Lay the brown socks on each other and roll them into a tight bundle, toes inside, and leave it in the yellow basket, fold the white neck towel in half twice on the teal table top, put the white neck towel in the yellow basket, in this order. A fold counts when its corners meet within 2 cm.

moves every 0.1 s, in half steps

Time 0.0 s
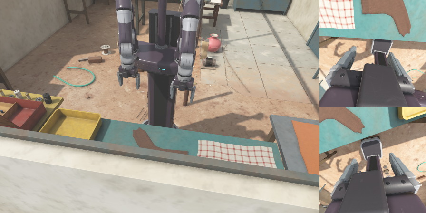C543 R463685490500600499404500528094e458572532 L535679458500600499404500528094e541572505

R500498503 L500498503
B503503499
B512512496
B524522493
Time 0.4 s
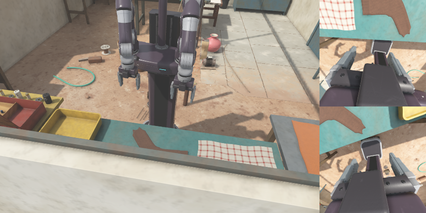C543 R463684488500600499404501529094e459572529 L536678455500600499404500529094e542572503

B533531491
B539537489
B540538489
B536534490
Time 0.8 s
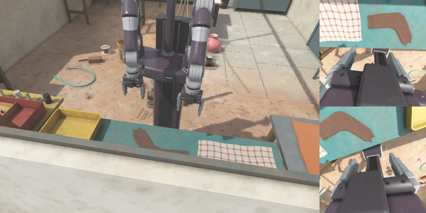C543 R472685466500600500405500532094e468572512 L544680431500600500405500532094e549572483

B529527491
B519517494
hold
hold
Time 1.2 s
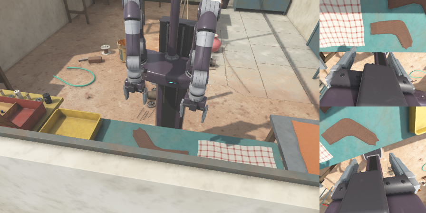C543 R474685459500600500406500533094e472572503 L545679424500600500406500533094e553571472

hold
hold
hold
hold
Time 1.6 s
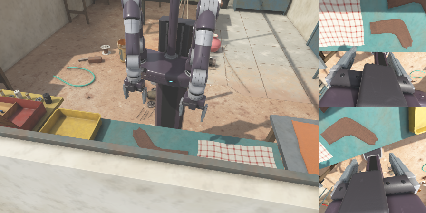C543 R474685460500600500406500533094e472572502 L545679424500600500406500533094e553572471

hold
hold
hold
hold
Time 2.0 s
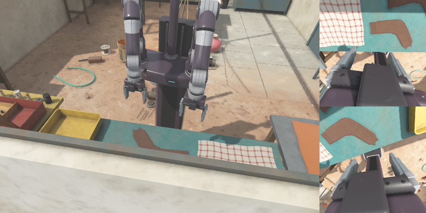C543 R474685460500600499406500533094e472572502 L545679424500600499406500533094e553572472

R478524474500508500493 L475528480500494500493
R457550447500518500486 L450558453500488500485
R447564435500522500500 L438572443500488500500
R446566433500522500493 L436572444500488500493
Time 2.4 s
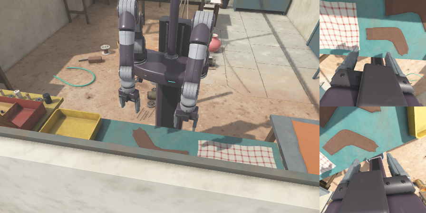C543 R466695449500600500410500545073e468579491 L535691415500600500403500526072e547579460

R448564439498522501500 L439570450498486501500
R452562444498522501492 L443570451498486501492
R453564445498522501500 L444572453497486500500
R452568444498520501493 L443576451497486500493
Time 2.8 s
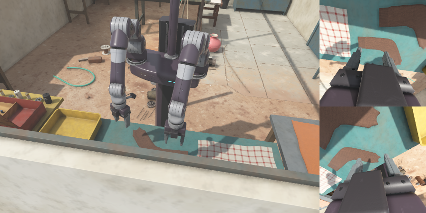C543 R455709436500600501419500558058e462593477 L523707404501600501401501516057e538594447

R451572442496520501500 L443578451498488501500
R453574445496522501493 L447580453498488501492
R459576448498522501500 L451584458497486503500
R463580453498522501493 L456588461497486503493
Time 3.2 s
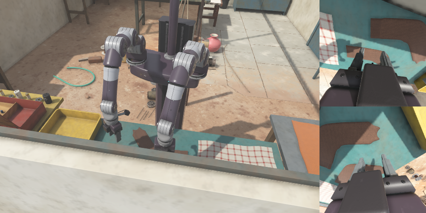C543 R446725424501600501429500570044e455610467 L512725394500600501400500506042e531613438

R469588463497522503500 L464592467498486501500
R478586474497520503500 L473590478497488500500
R490554488497512500500 L485558489
R496518498 L496520498497498503500
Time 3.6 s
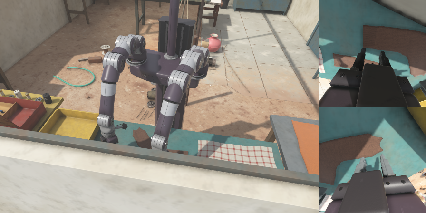C543 R442740419501600501437500578044e452628462 L507740389501600501400501499042e527633434

hold
R500498503498500501500
R500498500
hold
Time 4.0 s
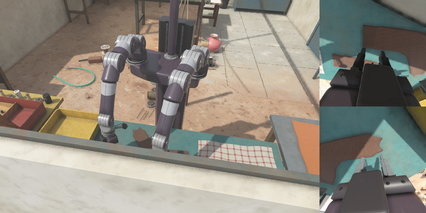C543 R442740420500600500437500578044e452628462 L507740389500600500400500499042e527633434

hold
hold
R503496503
L501496504
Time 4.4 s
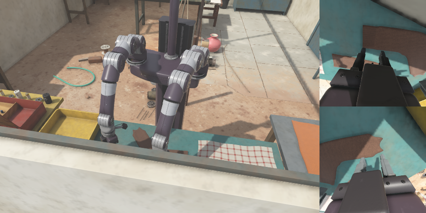C543 R442740420500600500437500578044e452628462 L507740389500600500400500499042e527633434

hold
R500498503
hold
hold
R496520493500502500500 L498520491
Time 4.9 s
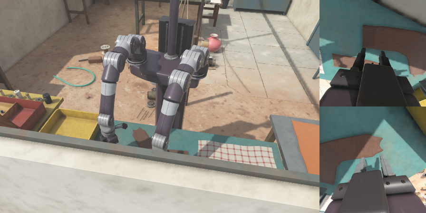C543 R442740419500600500437500578044e452628462 L507740389500600500400500499042e527632434

R490542485 L494542481500498500500
R491554487500502500500 L494554481
R494554490498502501500 L495552485499498498500
R497544497 L499542493
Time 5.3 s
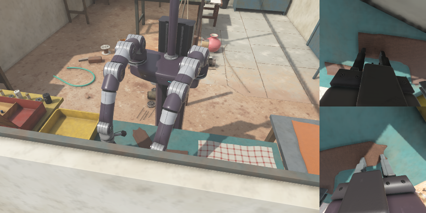C543 R440751416500600500439500579044e451640461 L506751385501600501400501498042e527646433

R500530503 L500530500
R501514504 L503514503
hold
hold
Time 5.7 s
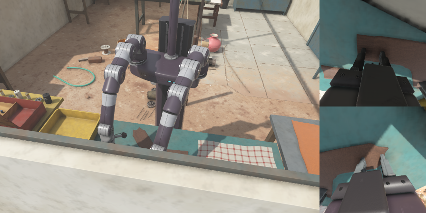C543 R440754416500600499439500579044e451644461 L506754385500600500400500498042e527651434

hold
R501502502 L498502501
R503502497500500500490 L497502503500500500490
R506502495 L493502504
R508502494500500500490 L491502502500500500490
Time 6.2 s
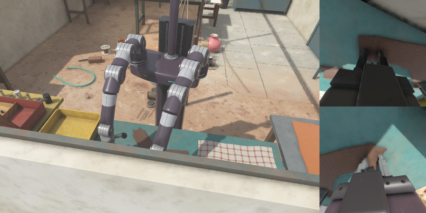C543 R440754416500600499439500579034e451644461 L505754385500600500400500498032e526652434

R508502494 L488502502500500500490
R508502494501500502490 L488502502500500500490
R509502492 L488502502
R508502494500500500493 L491502502500500500492
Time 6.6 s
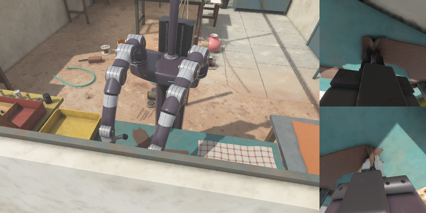C543 R442754414499600500439500579014e453646460 L503754385500600500400500498015e525653434

R506502495500500500493 L491502502500500500492
R506502498500500500495
hold
hold
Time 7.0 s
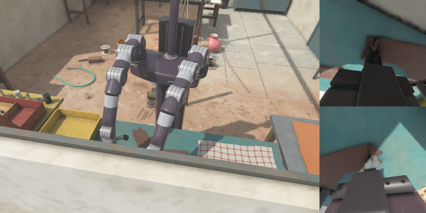C543 R443754413499600500439500579003e453646460 L502754385500600500400500498006e525654435

L500502503
hold
R503498503 L501498504
R513466515500502500500 L509470511500504500500
R526434530500506500500 L518440521500506500500
R541430552502506499500 L533430535500508500500
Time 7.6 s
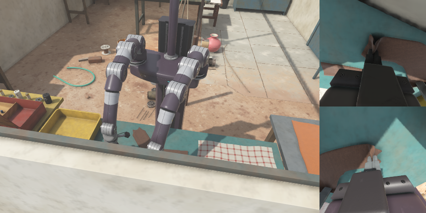C543 R445748415499600499441500580003e455637460 L503749387500600500400500500006e525644434

R556446568502506499500 L548442551500508500500
R563462577502506499500 L558458559500508500500
R565474579502508499500 L559470560502508499500
R566484578503508500500 L562480560502508499500
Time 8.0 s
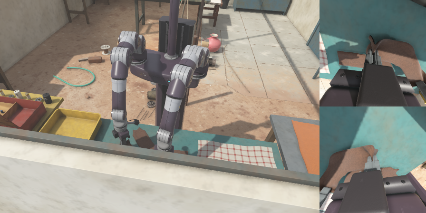C543 R458739430500600499445501583003e462620464 L514739398500600499400500506006e529625436

R566490578503506500500 L563488562503508500495
R566494580502506499500 L562492563503508500500
R562496576502506499500 L556496560502506499500
R539498548502504499500 L535496538502504499500
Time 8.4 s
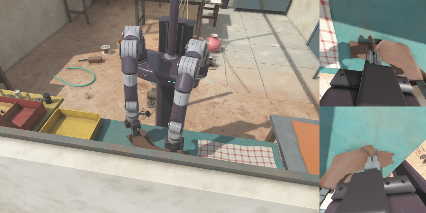C543 R472738446499600500448500586003e471614467 L527738411500600500401500512004e536617438

R513498518 L513498515
hold
hold
hold
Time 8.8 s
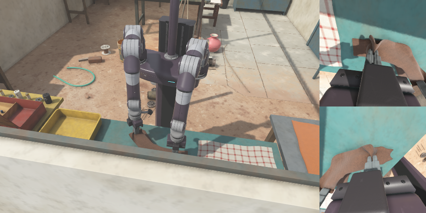C543 R473738448500600500449500586003e472614467 L529738412500600501401500512004e537616438

R501498504
hold
hold
hold
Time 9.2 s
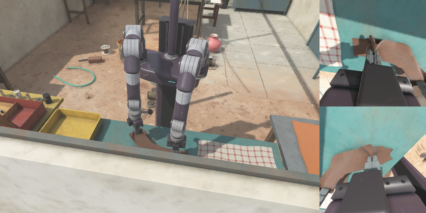C543 R473738449500600500449500586003e473614467 L529738413500600500401500512004e537616438

hold
hold
R505520509 L504520507
R510542515 L509542513
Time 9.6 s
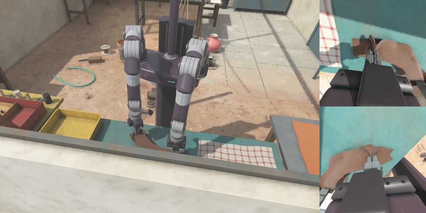C543 R474741450500600501449499586003e473615467 L529741413500600501401500512004e536618437

R514550520498502501500 L511550519
R517546523 L515544524497502500500
R522540532 L519538531
R521534534 L520532536
